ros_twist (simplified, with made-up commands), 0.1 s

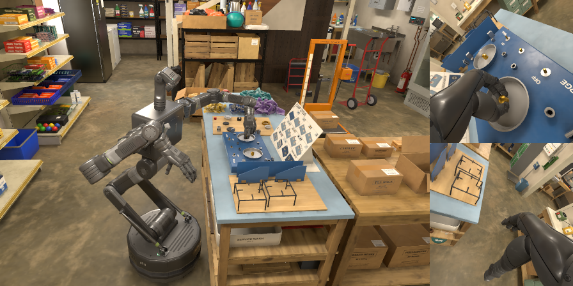R 391 -401 243, 0 0 -100, 99 17 0, 96, tips 15 -12 123, 21 106 124, 4 106 125, -13 107 122, -28 104 102. L 423 363 72, 0 0 -100, -44 90 0, 9, tips 16 -36 123, 24 -60 125, 6 -60 124, -9 -40 58, -21 -40 53. Base. Camera 919 -1264 962, -35 80 -49, 91 42 3

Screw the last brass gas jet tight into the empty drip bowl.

right_twist: {linear: {x: 0.000, y: 0.000, z: 0.000}, angular: {x: 0.00, y: 0.00, z: 0.00}}
right_gripper: {position: 0.096}
right_thumb: {thumb_x: 0.000, thumb_y: 0.000, thumb_z: 0.000}
right_index: {index_x: 0.000, index_y: 0.000, index_z: 0.000}
right_middle: {middle_x: 0.000, middle_y: 0.000, middle_z: 0.000}
right_ring: {ring_x: 0.000, ring_y: 0.000, ring_z: 0.000}
right_little: {little_x: 0.000, little_y: 0.000, little_z: 0.000}
left_twist: {linear: {x: 0.007, y: 0.001, z: -0.004}, angular: {x: -0.01, y: 0.02, z: -2.06}}
left_gripper: {position: 0.000}
left_thumb: {thumb_x: 0.000, thumb_y: 0.000, thumb_z: 0.000}
left_index: {index_x: 0.000, index_y: 0.000, index_z: 0.000}
left_middle: {middle_x: 0.000, middle_y: 0.000, middle_z: 0.000}
left_ring: {ring_x: 0.000, ring_y: 0.000, ring_z: 0.000}
left_little: {little_x: 0.000, little_y: 0.000, little_z: 0.000}
cmd_vel: {linear: {x: 0.000, y: 0.000}, angular: {z: 0.00}}
